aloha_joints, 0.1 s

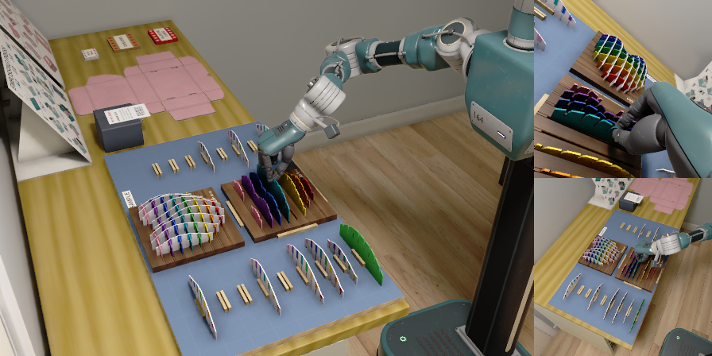R joints 44 59 -51 125 32 -80 60, 518 -196 100, 10 -4 -99, 99 -7 11, 0, tips 15 40 124, 17 52 126, 7 45 63, -10 43 56, -22 42 51. Torso joints 659. Camera 956 889 947, -29 -75 -59, -93 37 -1
[0.770, 1.021, -0.887, 2.184, 0.565, -1.399, 1.043, 0.00, 0.015, 0.040, 0.124, 0.017, 0.052, 0.126, 0.007, 0.045, 0.063, -0.010, 0.043, 0.056, -0.022, 0.042, 0.051, 0.659]

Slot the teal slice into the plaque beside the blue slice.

[0.760, 1.020, -0.891, 2.179, 0.551, -1.389, 1.048, 0.00, 0.016, 0.048, 0.122, 0.019, 0.043, 0.123, 0.007, 0.044, 0.064, -0.010, 0.042, 0.056, -0.022, 0.042, 0.051, 0.659]
